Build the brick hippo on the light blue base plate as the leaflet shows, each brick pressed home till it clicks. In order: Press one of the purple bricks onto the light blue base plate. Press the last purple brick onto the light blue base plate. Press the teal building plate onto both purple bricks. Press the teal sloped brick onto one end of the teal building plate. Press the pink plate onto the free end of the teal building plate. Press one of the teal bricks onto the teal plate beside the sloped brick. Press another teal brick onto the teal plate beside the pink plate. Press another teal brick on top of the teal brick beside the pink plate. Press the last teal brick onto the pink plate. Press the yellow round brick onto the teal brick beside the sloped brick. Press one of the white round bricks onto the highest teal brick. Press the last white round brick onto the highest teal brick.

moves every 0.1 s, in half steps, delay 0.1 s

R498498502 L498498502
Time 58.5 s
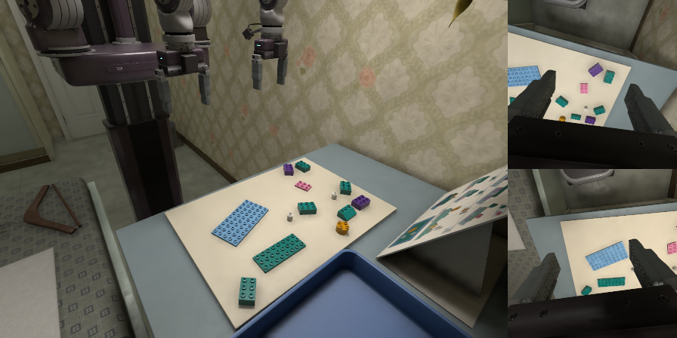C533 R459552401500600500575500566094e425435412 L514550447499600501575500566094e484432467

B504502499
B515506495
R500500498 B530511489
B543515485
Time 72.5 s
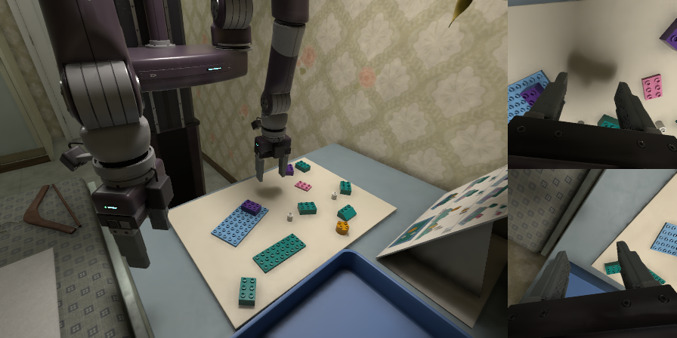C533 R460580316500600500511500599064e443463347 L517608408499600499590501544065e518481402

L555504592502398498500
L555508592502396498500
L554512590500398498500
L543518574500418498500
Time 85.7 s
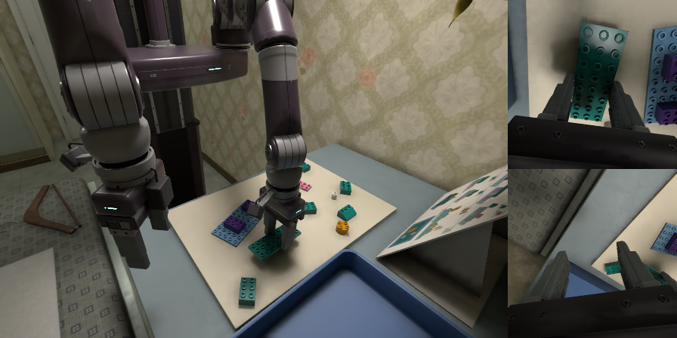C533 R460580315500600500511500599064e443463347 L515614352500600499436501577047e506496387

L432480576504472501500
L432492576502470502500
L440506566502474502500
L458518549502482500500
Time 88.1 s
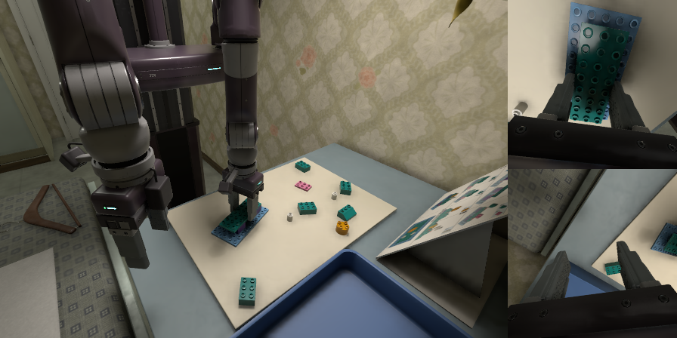C533 R460580315500600500511500599064e443463347 L495617374500600499417501555047e494490386

L499494504
hold
hold
hold
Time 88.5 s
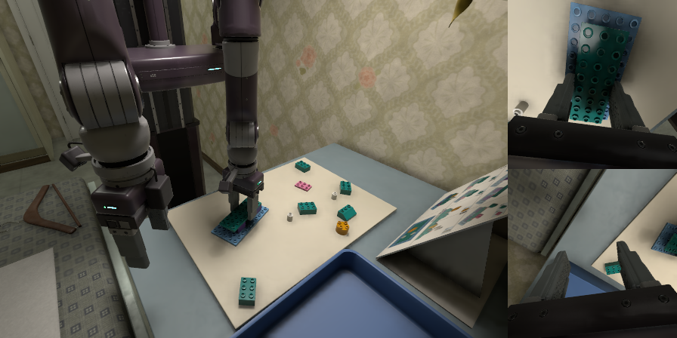C533 R460580316500600500511500599064e443463347 L495616374500600500417500555047e494489386

hold
L500498502500500500517
hold
hold
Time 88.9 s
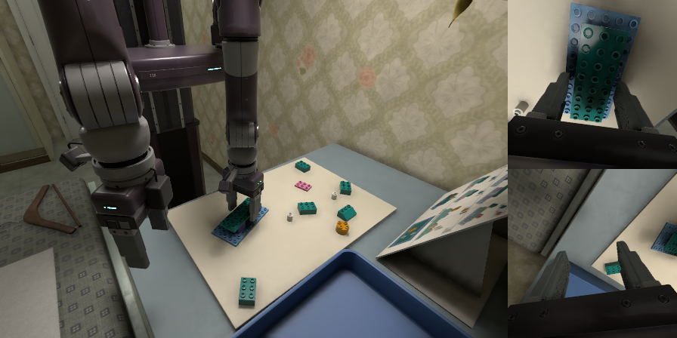C533 R460580315500600500511500599064e443463347 L495616374500600500417500556064e494489386

hold
hold
L502494502
L504486503500502500500
L515470505500512500500
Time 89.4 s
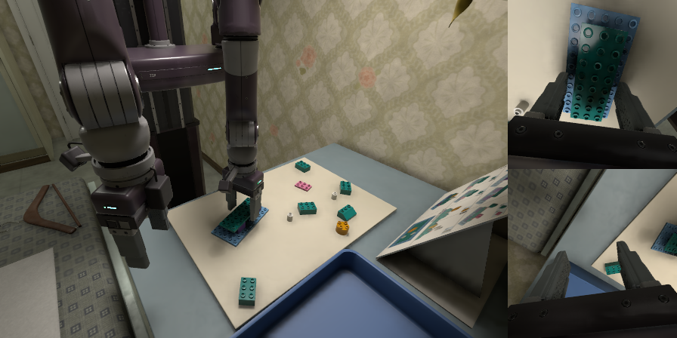C533 R460580315500600500511500599064e443463347 L495615374500600500417500556064e494489386

L535460507500526498500
L572464506500552498500
L604476508500576498500
L620486511500588500500
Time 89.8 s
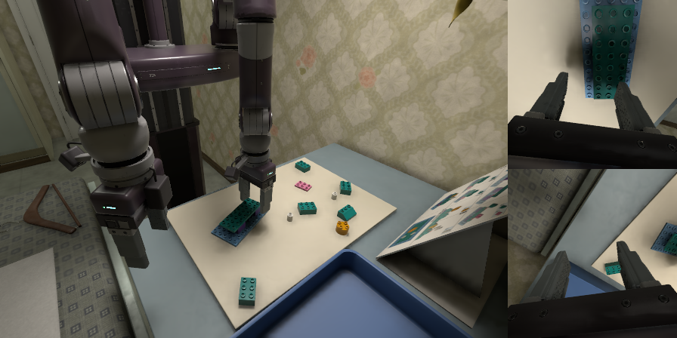C533 R460580316500600500511500599064e443463347 L505608375501600500435501576064e500483388

L624492510500592500500
L625496508500594498500
L622500510500594498500
L624502510500592498500
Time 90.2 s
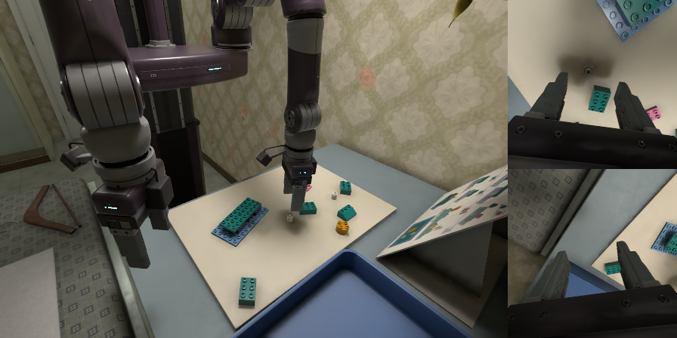C533 R460580316500600500511500599064e443463347 L531607376500600499496501600064e519482394

L622504512500592498500
L622508510501592496500
L616514511501588496500
L594520508501570496500
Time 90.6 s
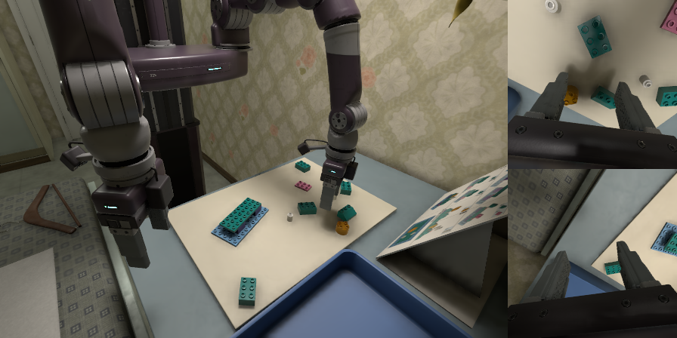C533 R460580316500600500511500599064e443463347 L556609378499600499558501581064e534487402

L564520506500548498500
L532512502500526498500
L510504502
L500500500
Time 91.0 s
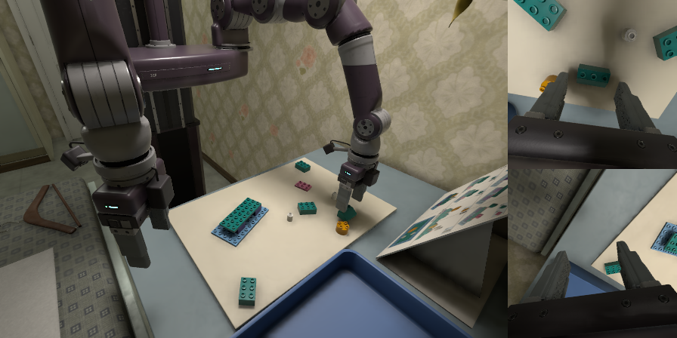C533 R460580316500600500511500599064e443463347 L568612379499600500580501560064e541496407

hold
L500502502
L500516502
L500532502
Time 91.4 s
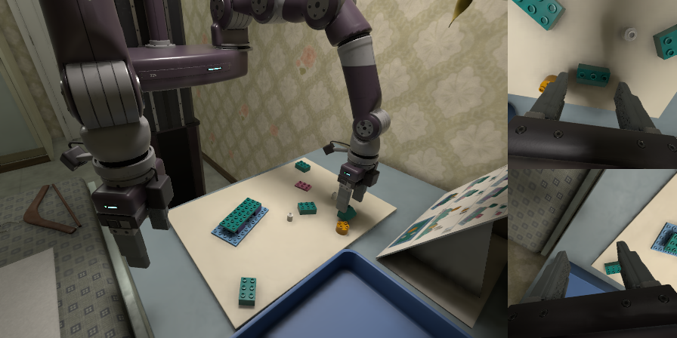C533 R460580316500600500511500599064e443463347 L568613379500600500580500560064e541496407

L500536500
L500532500
L498522502
L498512502
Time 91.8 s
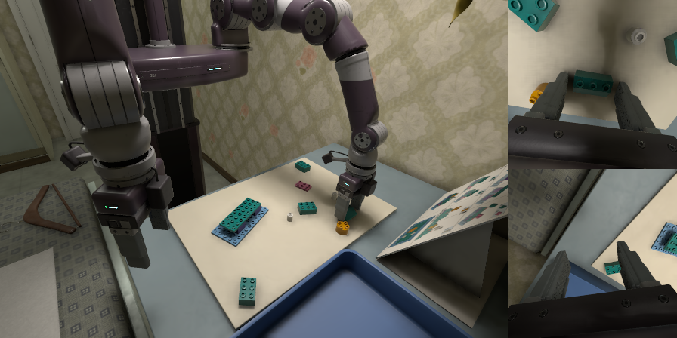C533 R460580316500600500511500599064e443463347 L568621379499600500580500560064e541504407

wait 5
L498498502
hold
hold
L498498502500500500460
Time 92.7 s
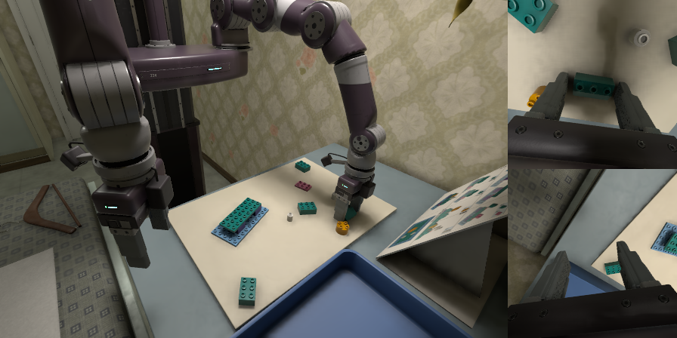C533 R460580316500600500511500599064e443463347 L568622379500600500580500560064e541506407

L498498502500500500460
L498498502500500500460
L500498502500500500490
L491486502498494500490
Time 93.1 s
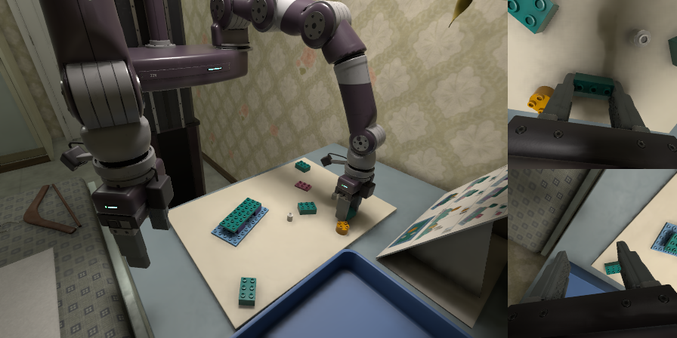C533 R460580316500600500511500599064e443463347 L567622379500600500580500560047e541506407

L479466504498484500490
L453452503500462500500
L418454504502436500500
L393462505500416502500
